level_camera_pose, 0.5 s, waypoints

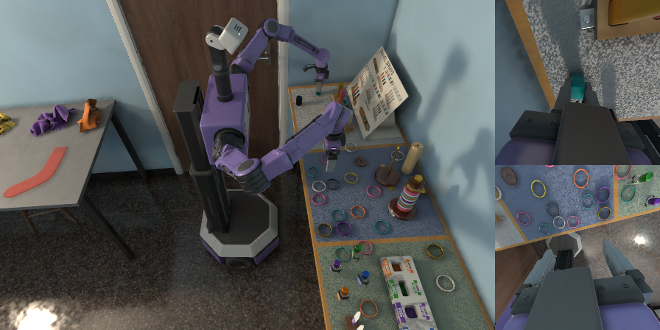R 221 949 804, 0 100 0, -5 0 -100, 94. L 312 1219 1568, 0 100 0, -28 0 -96, 25. Base. Camera 1263, -7 77 64, 100 9 0
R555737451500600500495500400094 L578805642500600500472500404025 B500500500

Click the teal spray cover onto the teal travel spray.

L583788633500600500478500403000
